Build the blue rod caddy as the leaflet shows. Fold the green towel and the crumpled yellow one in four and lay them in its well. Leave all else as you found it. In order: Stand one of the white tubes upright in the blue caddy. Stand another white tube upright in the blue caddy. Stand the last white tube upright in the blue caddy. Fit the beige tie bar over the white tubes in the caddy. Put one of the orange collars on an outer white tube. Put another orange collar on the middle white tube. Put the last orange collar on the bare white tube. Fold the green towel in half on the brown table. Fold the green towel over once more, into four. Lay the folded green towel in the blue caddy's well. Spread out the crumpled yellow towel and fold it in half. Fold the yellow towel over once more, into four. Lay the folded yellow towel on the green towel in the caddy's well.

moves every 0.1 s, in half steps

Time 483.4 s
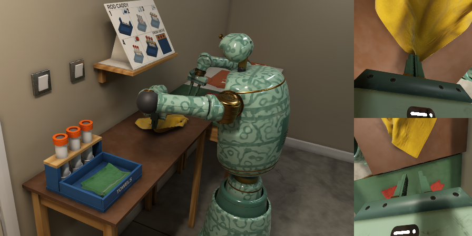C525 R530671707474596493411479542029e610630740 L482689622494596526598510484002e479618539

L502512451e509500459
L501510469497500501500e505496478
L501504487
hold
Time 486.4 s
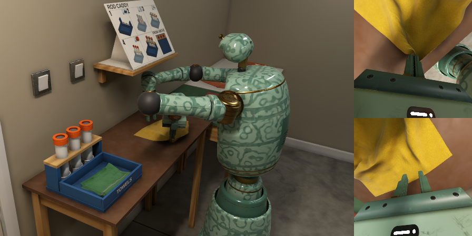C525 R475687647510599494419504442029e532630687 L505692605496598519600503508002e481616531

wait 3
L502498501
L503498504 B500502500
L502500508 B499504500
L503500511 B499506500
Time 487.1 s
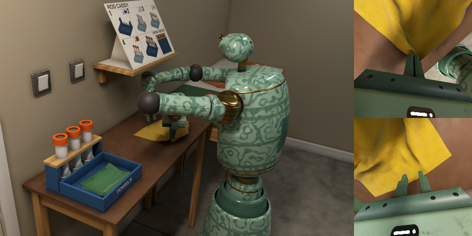C525 R475687646510599494419504442029e532630686 L505692605496598518600503508002e480615532

L506498515 B499507500
L506498517 B498509500
L506500522 B498511500
L508500523 B498512500
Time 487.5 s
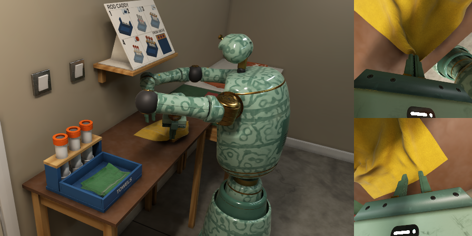C525 R474687643510599494419504442029e531630682 L505692605496598518600503508002e478615533

L507498524 B498513500
L510498528 B498514500
L509498530 B497515500
L509500530 B497515500
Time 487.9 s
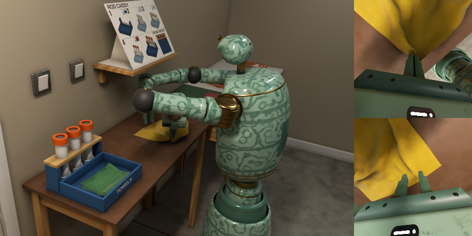C525 R472687637510599494419504442029e529630677 L505692606496598518600503508002e475614535

L510498531502500501500 B497516500
L509498533 B497516499
L509500530 B497516499
L509500530 B498515500
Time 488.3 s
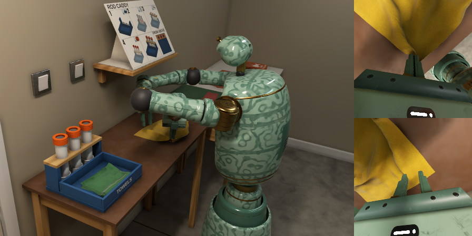C525 R471687630510599494419504442029e528630670 L505692606496598519600503508002e473614536

L509498530 B498515500
L508498527 B498514500
L510498524 B498512500
L509498521 B498511500
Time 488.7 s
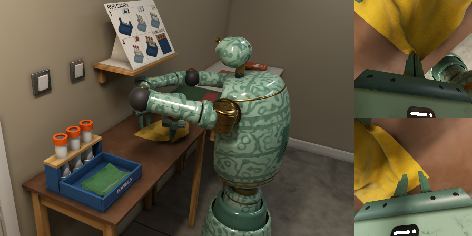C525 R469687624510599494419504442029e526630664 L505692606495598519600503508002e472614537

L507500520 B498510500
L505500516 B498509500
L505498512 B499507500
L504498509 B499505500
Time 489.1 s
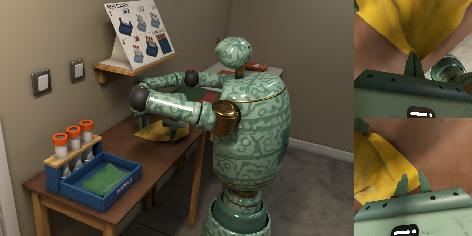C525 R468687620510599494419504442029e525630660 L505692605496598519600503508002e471614537

hold
L501500503
R502498501
hold
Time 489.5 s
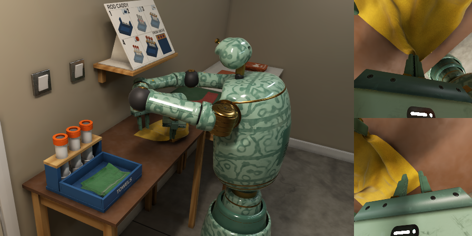C525 R468687620510599494419504442029e525630660 L505692606495598519600503508002e472614537

hold
R500500500
R495504504501492503500
R489510508504484505500
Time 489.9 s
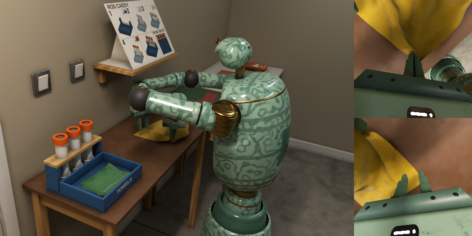C525 R467688621509599495421504439029e525630660 L505692606495598519600503508002e471614537

R479518514507472508500
R469526519509460512500
R462532523510452515500
R463532521510452515500
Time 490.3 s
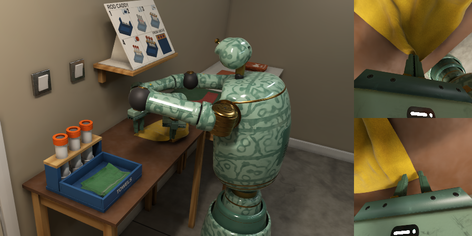C525 R460694625501600503443503418029e524631656 L505692606495598519600503508002e471614537

R470532518509460512500
R477530513509472509500
R487524507503486506500
R496514503501494503500
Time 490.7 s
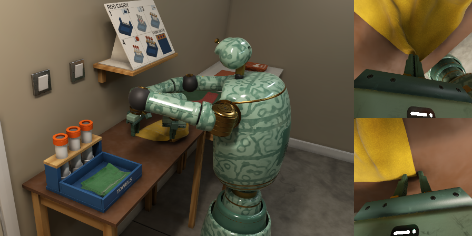C525 R456700627494600507458504409029e524634654 L505692606495598519600503508002e471614537

R500506500
hold
hold
R502506501500502500492
R503508504500502500485
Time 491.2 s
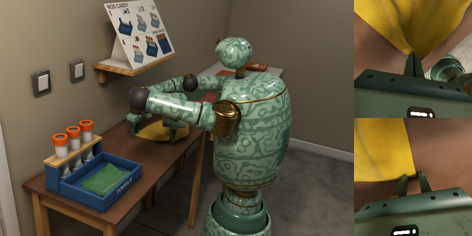C525 R456700627494600508459504409024e524634654 L505692606495598519600503508002e471614537

R504508505
R504508505500500500493
R504508505
R504508505500500500495
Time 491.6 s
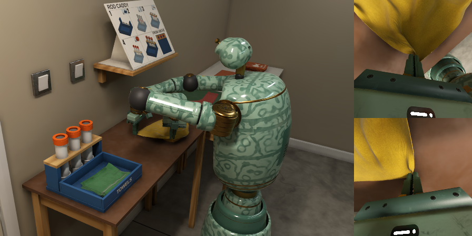C525 R456699628494600508459504409004e524634655 L505692606495598519600503508002e471614537

R503508506
R503508506
R505508507
hold
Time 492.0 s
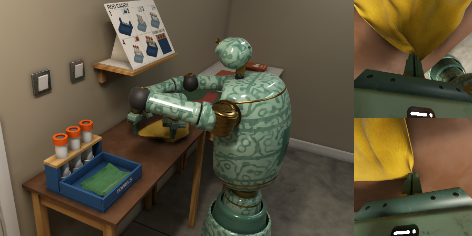C525 R456699629494600508459504409002e524634656 L505692606495598519600503508002e471614537

R504506505
R503502504
R503494504
R501482503
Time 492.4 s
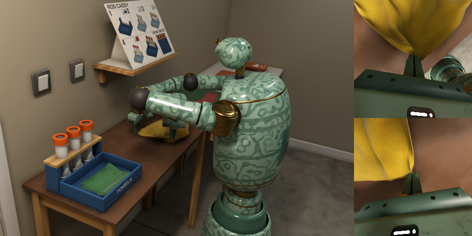C525 R457699629494600508459505409002e524634657 L505692606496598519600503508002e471614537

R502468501
R503464499
R503478499
hold
